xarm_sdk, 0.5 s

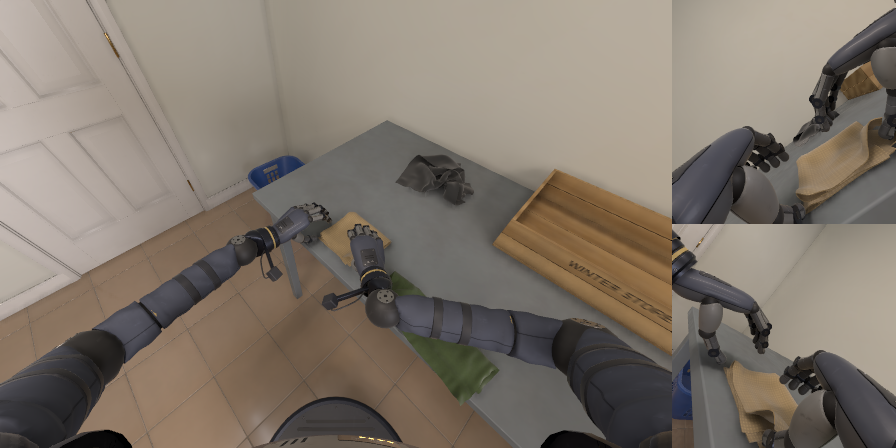R 526 -48 46, 61 9 -79, 78 11 61, 58, tips 15 10 124, 21 84 125, 4 84 125, -13 84 122, -28 87 109. L 595 46 46, 43 -57 -70, -42 56 -71, 54, tips 15 -13 124, 21 -81 125, 3 -81 125, -13 -82 122, -27 -83 109. Base. Head 0 50. Camera 128 0 624, 64 0 -77, 0 -100 0
right.set_servo_cartesian([525.8, -47.9, 46.2, 142.1, 0.0, 98.3])
right.set_gripper_position(517)
right.move_thumb(14.6, 10.4, 124.4)
right.move_index(21.1, 83.6, 125.5)
right.move_middle(3.6, 84.0, 125.0)
right.move_ring(-12.8, 84.4, 121.5)
right.move_little(-27.7, 86.5, 109.1)
left.set_servo_cartesian([595.4, 45.8, 45.7, -134.5, 0.0, -142.7])
left.set_gripper_position(475)
left.move_thumb(14.5, -12.6, 124.5)
left.move_index(21.1, -81.2, 125.5)
left.move_middle(3.5, -81.4, 125.2)
left.move_ring(-12.8, -81.8, 121.6)
left.move_little(-27.4, -83.1, 109.3)
base.move(0.0, 0.0, 0.0)
head.move(0.1, 50.0)

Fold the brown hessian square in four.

right.set_servo_cartesian([480.5, -53.2, 96.4, 146.2, 0.2, 98.4])
right.set_gripper_position(574)
right.move_thumb(14.7, 6.6, 124.4)
right.move_index(21.1, 86.3, 125.5)
right.move_middle(3.6, 86.7, 125.0)
right.move_ring(-12.8, 87.0, 121.5)
right.move_little(-27.1, 88.8, 109.4)
left.set_servo_cartesian([568.6, 80.4, 85.7, -139.3, 0.2, -143.1])
left.set_gripper_position(534)
left.move_thumb(14.6, -8.8, 124.5)
left.move_index(21.1, -84.2, 125.5)
left.move_middle(3.5, -84.4, 125.2)
left.move_ring(-12.7, -84.8, 121.6)
left.move_little(-27.6, -86.5, 109.3)
